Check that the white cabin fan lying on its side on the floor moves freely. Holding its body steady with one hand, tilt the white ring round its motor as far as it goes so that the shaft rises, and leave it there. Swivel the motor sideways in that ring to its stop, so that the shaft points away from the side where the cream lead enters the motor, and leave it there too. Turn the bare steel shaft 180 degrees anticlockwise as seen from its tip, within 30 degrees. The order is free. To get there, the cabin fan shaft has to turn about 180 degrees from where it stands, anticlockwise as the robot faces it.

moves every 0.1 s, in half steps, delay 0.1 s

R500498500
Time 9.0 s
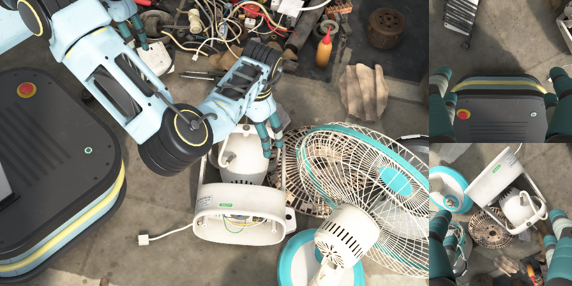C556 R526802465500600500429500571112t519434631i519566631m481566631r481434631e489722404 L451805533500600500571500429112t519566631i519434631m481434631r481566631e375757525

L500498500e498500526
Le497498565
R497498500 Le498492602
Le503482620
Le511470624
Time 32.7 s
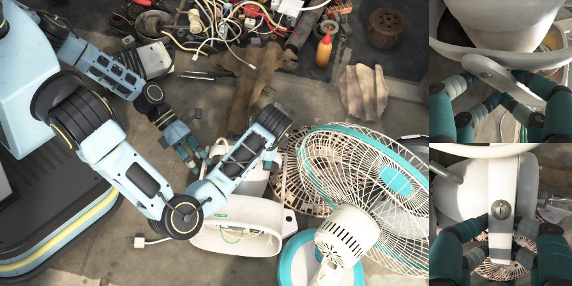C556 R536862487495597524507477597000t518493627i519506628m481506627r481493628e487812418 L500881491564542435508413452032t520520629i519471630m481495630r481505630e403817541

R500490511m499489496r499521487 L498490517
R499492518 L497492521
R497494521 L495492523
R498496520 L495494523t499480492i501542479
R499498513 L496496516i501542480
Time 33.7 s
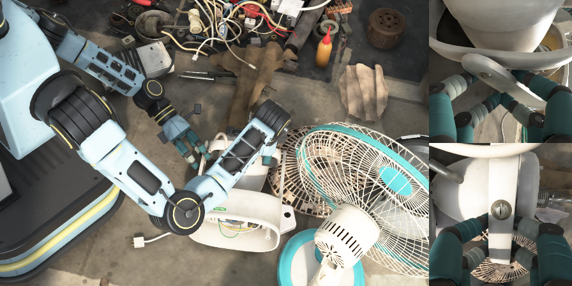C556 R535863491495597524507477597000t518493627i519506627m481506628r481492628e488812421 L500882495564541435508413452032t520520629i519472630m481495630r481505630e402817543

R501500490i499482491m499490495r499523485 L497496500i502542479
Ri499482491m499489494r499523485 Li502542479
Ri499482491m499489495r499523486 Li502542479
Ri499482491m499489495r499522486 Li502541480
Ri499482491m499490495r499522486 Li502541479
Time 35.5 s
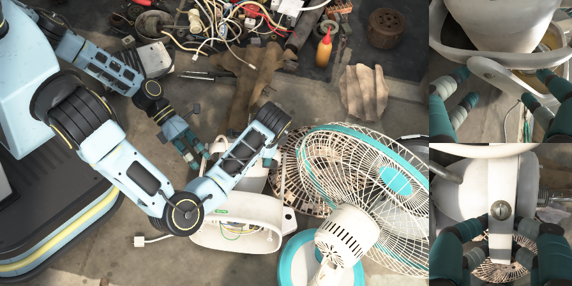C556 R535863490495597524507477597000t518494627i519506627m481506628r481493628e487812420 L499882495564541435506413450074t518548630i519458631m481463631r481536631e401817544

Lt500497500i500505500m500504499r500498500
Lt500488499i500520497m500519497r500481498
L497498500t500480497i500531493m500530493r500469493
L490498499t500485498i500522495m500523495r500475495
L479496502t500490498i500518496m500513497r500485497
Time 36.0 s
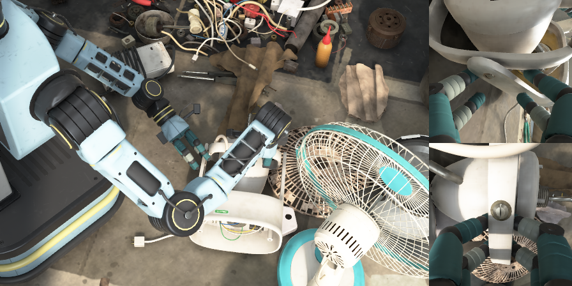C556 R535863490495597524506477597000t518494627i519506627m481506628r481493628e487812420 L499882495564541435506413450043t518531630i519471630m481478629r481524629e401817543

R500496494 L466494510t500495500i500512498m500500502r500499502
Rt501507496i499484493m499488494r499522486 L452490526t500497500i500509499m500494503r500506503
L435484544t499497499i500506499m500492503r500509503
Rt500507496i499484493m499488494r499522485 L438482546t499496499i500504499m500492502r500508502
Ri499485493m499489494r499523485 L459486530t500502500i500493500m500484502r500516502
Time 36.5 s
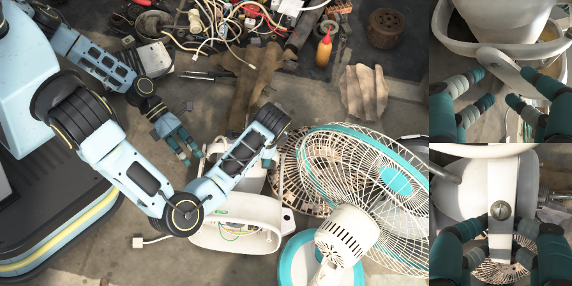C556 R535863489494597523506477597000t519493627i519505627m481506628r481493628e487812420 L493881497564542436506413450037t519529631i519476630m481485629r481515629e395818553

Ri499485493m499489494r499523485 Lt500510501i500485501m500479502r500520502
Rt500508496m499489495r499522486 L493496505m500483501
Ri499485494m499489495r499522486
hold
Rt500509495i499486494m499489495r499522486
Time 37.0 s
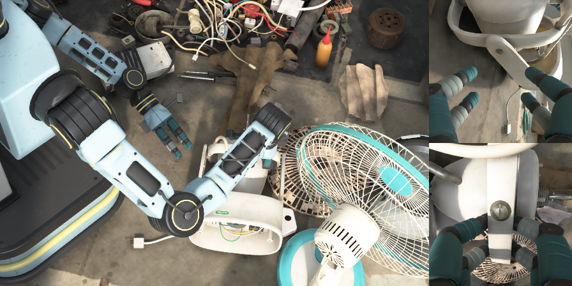C556 R535863489495597523506477597000t519493627i519505627m481506628r481493628e487812420 L488879501564541435506413450058t519537631i519463631m481463631r481537631e390818559

hold
hold
L501500501
hold
hold
Rt500510495i499487495m499489495r499522486 L500498500
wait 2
Rt500505497i499493498m499495498r499512494 L500498500
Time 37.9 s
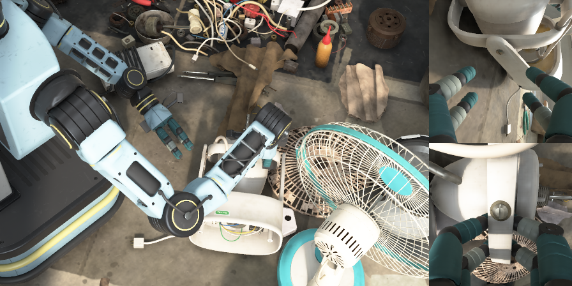C556 R535863489494597523506477597000t519493627i519505627m481506628r481493628e487812420 L488879501564541435506413450059t518538631i519463631m481462631r481537631e390818559

Rt500499500i500500499m500499500r500499500
Rt500498500i500502500m500502500r500498500
Rt500497500i500504500m500504500r500497500
Rt500488502i500513503m500514501r500489501
Rt500483503i500519504m500518502r500485501
Rt500486503i500521504r500485501
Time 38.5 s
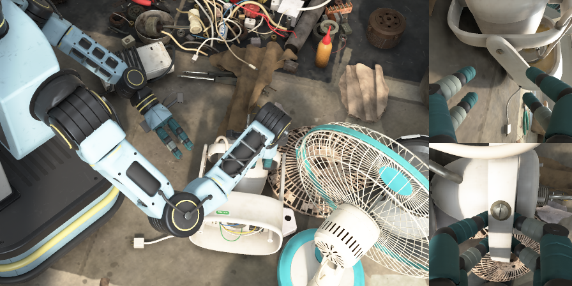C556 R536862489495597523505477597016t519481629i519513628m481518630r481482630e487812419 L488879501564541435506413450059t518538631i519463631m481462631r481537631e390818559

Rt500493502i500521503m500508501r500492501
Ri500521503
R497504503i500521503
R499488499i500520503 L491488510
R502458491i500519503 L473470527
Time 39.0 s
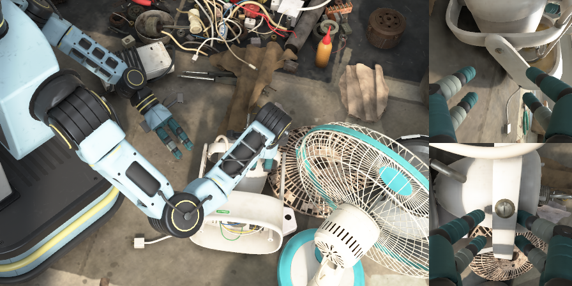C556 R536862489495597524505477597035t519474631i519525629m481526631r481473631e487812419 L488879501564541435506413450059t518538631i519463631m481462631r481537631e390818558

R505430488497496497500 L456452544
R505412491494488495500i500498501 L447442552
R499422504491478492500i500489500 L443442559
R492448520488468489500i500487499 L440450562
R486474533488462486500 L438460568
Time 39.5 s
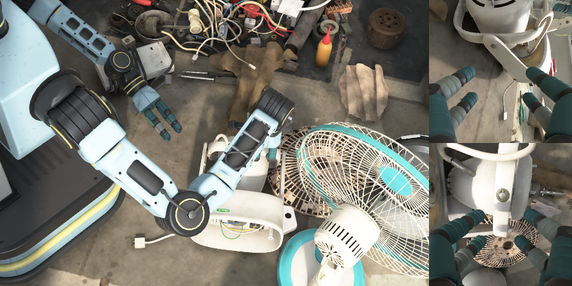C556 R536849488497598520497480598043t519474631i519533632m481526631r481473631e490808418 L479870511565542436506414450059t518538631i519462631m481462631r481537631e383812572

R482490540487458485500i500495499 L436468569
R481496545487456485500 L435476573
R481498545485456484500 L435480573
R482498543485456484500 L435482576
R479498543485458484500 L434482575
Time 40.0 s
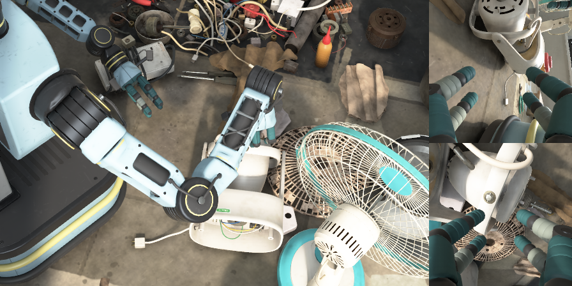C556 R533847496503599510467491594036t519474631i519527631m481526631r481473631e494807424 L466864525564542436506414450059t518538631i519462631m481462631r481538631e368806582

R479498543487458485500 L435482576
R479498543487458485500 L435484576
R482500543487456485500 L435484576
R482500543485456484500 L434484575e437470510
R482500543485456484500 L434484575
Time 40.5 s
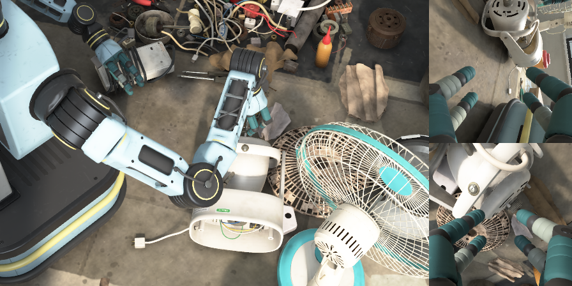C556 R529847505512599502440506580036t519474631i519527631m481526631r481473631e497806432 L453861541564541436506413450059t518538631i519462631m481462631r481538631e352802585

R479498543485458484500 L435482576
R479498543487458485500 L436482575
R479500543487458485500 L436482575
R480500542487456485500 L446486562
R480500542485456484500 L466492540
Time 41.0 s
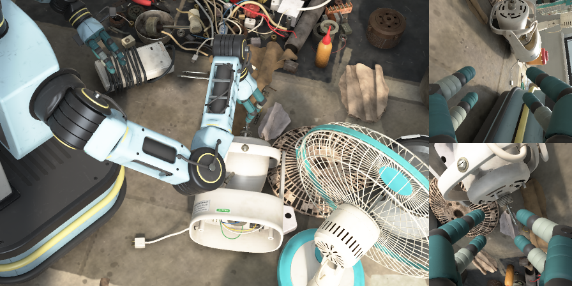C556 R526847513523597497420521557036t519474631i519527631m481526631r481473631e498806441 L440857556564541436506413450059t518538631i519462631m481462631r481538631e340795586

R480502542485458484500
R480504542485460481500 L496498504
R485514537485470475500
R488526530487482467500
R494538521490496461500
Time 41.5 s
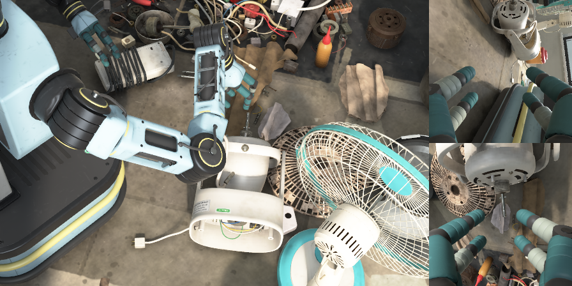C556 R522849522537593494412537530036t519474631i519527631m481526631r481473631e498806448 L437856560564541435506413451059t518538631i519462631m481462631r481538631e337794586

R496544513494508456500
R499548507495514455500
R502548504495518455500
R503548503497518453500
R503544503498518455500
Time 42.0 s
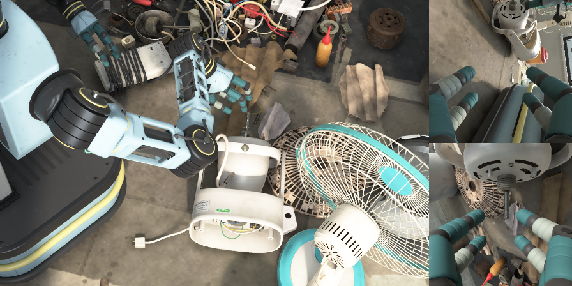C556 R523858524563577486430563532036t519474631i519526631m481526631r481474631e494809455 L437856560564541435506413451059t518538631i519462631m481462631r481538631e337793586

R503540500498516455500
R504534498498516455500
R505530494498516455500
R507526493498514455500
R508524491498514452500
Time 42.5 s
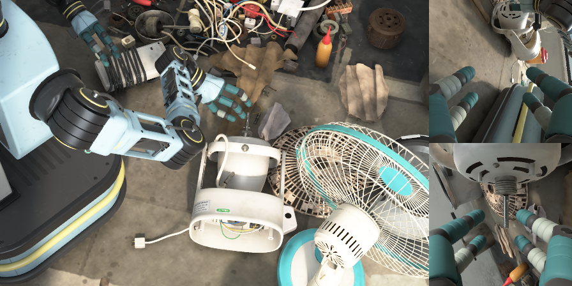C556 R524865524581553476457582537036t519474631i519526631m481526631r481474631e487814463 L437856560564541435506413451059t518538631i519462631m481462631r481538631e337793586

R508522491498514452500
R508522491500514453500
R508520491498514455500
R505516491499512463500
R504510493
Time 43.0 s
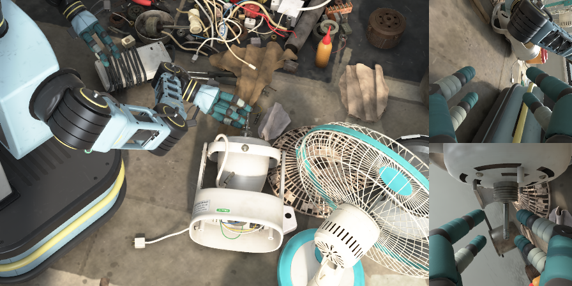C556 R527869522592521466493592538036t519474631i519526631m481526631r481474631e474817476 L437856560564541435506413451059t518538631i519462631m481462631r481538631e337793586

R501504496
R501500499500500497500
hold
hold
hold
R499498499
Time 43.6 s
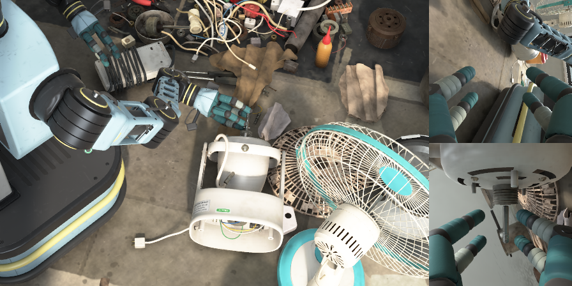C556 R527870521592517465498592538036t519474631i519526631m481526631r481474631e472817478 L437856560564541435506413451059t518538631i519462631m481462631r481538631e337794586

Re514514491 Le499504504
Re523524483 L500498500e495510506
Re530534479 Le489516506
Re532538478 Le487520505
Re529538480 Le487522505
Re525534485 Le489522503
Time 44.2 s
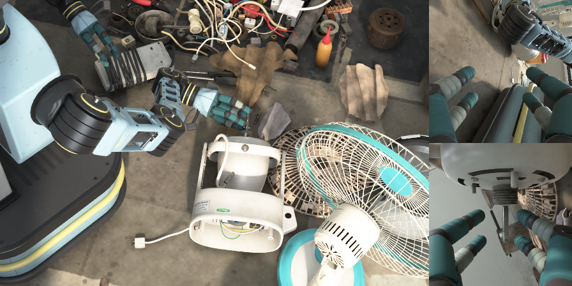C556 R527870521592517465498592538036t519474631i519526631m481526631r481474631e478823474 L437856560564541435506413450059t518538631i519462631m481462631r481538631e335796587

R501500499e518528489 Le492520503
Re511518494 L500500500
hold
hold
hold
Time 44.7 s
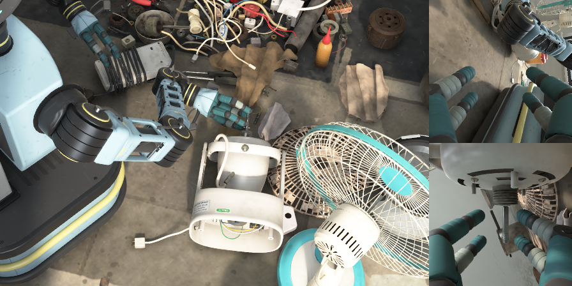C556 R527870521592517465498592538036t519474631i519526631m481526631r481474631e480827472 L437856560564541435506413451059t518538631i519462631m481462631r481538631e334799587

R504504501500502497500t500504500i500497500m500497500r500503500
R508506500500502494500t500505500i500495500m500496500r500505500
R513510501501504493500t500505500m500496500
R513510501501502493500t500505500i500495500m500496500r500505500
Rt500505500i500495500m500496500r500505500
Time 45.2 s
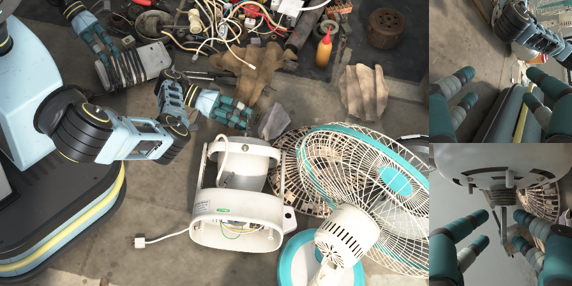C556 R529871521592514463502592538026t519480631i519522631m481522631r481478631e478827475 L437857560564541435506413451059t518538631i519462631m481462631r481538631e334799587

R504504501500500497500t500505500i500495500m500496500r500505500
Rt500505500i500495500m500496500r500505500
Rt500505500i500495500m500496500r500505500
Rt500505500i500495500m500496500r500505500
Rt500505500i500495500m500496500r500505500
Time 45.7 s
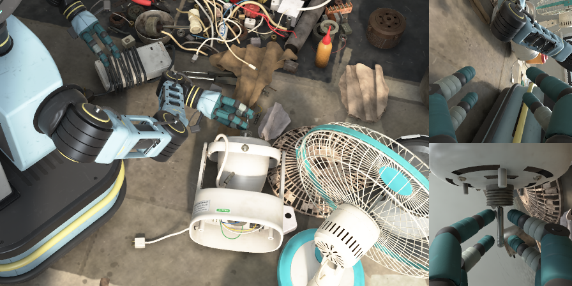C556 R529871522592512463503592538010t519488631i519514631m481516631r481486631e477827476 L437857560564541435506413451059t518538631i519462631m481462631r481538631e334799587

Rt500505500i500495500m500496500r500505500
Rt500503500i500495500m500496500r500505500
Rt500500499i500495500m500496500r500505500
Ri500500501m500496500r500505500
Ri500501500m500496501r500505500
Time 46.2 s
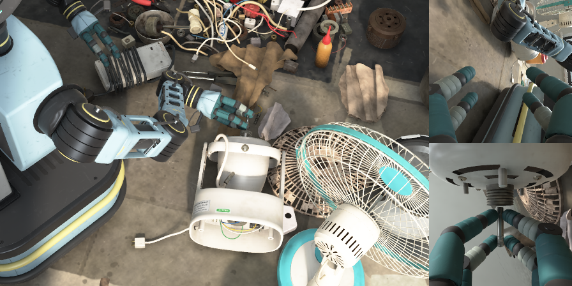C556 R529871522592512463503592538004t519490631i519510631m481511631r481491631e477827476 L437857560564541435506413451059t518538631i519462631m481462631r481538631e334799587

Rm500496501r500500499
Rm500496500r500499499
Rt500502499i500494498m500496498r500506498
Rt500507497i500486494m500489494r500515494
Rt500512494i500479489m500482489r500523488
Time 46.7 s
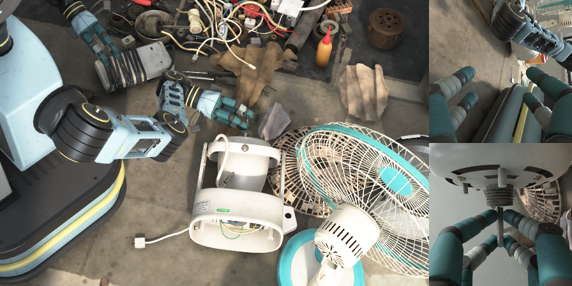C556 R529871522592512463503592538003t519490630i519509631m481507631r481493631e477827476 L437857560564541435506413451059t518538631i519462631m481462631r481538631e334799587

R500498500501504501500t500513494i500478488m500480489r500523487
R500500500502512504500m500482490
R501498501502512510500r500520488
R500498500502504518500
R500496500501494525500m500485491r500518489
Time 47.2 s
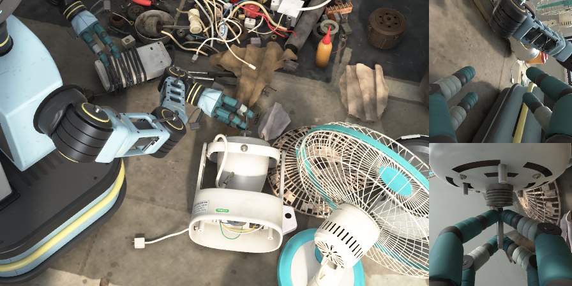C556 R529871522589517458501592539000t519492629i519508630m481503629r481497630e477826478 L437857560564541435506413451059t518538631i519462631m481462631r481538631e334799587

R501496499501488528500
R501496499501486528500
R501494499504486528500
R501494499504486528500
R501494499504486528500
